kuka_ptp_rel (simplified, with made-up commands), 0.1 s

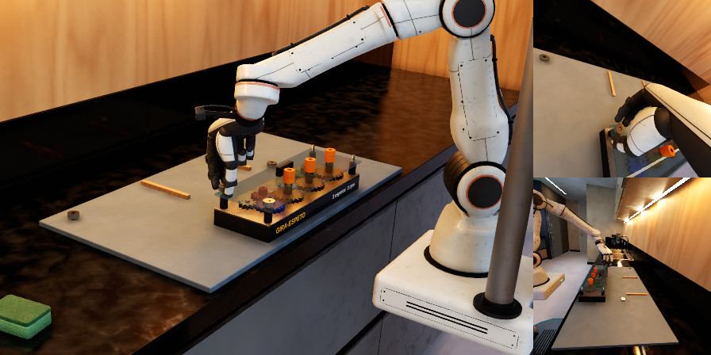R joints -34 7 113 -61 65 76, 557 190 113, -1 -1 -100, 81 -59 -1, 29, tips 21 41 177, 34 91 178, 9 93 178, -14 58 93, -30 55 85. Torso joints 526. Base. Camera -362 1471 736, 50 -79 -36, -83 -55 5

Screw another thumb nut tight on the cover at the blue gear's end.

PTP_REL {A1 2.17, A2 -2.11, A3 2.39, A4 4.35, A5 -7.94, A6 -8.02}
GRIP(18.6)
SET_middle({middle_x -0.1, middle_y -1.0, middle_z -0.1})
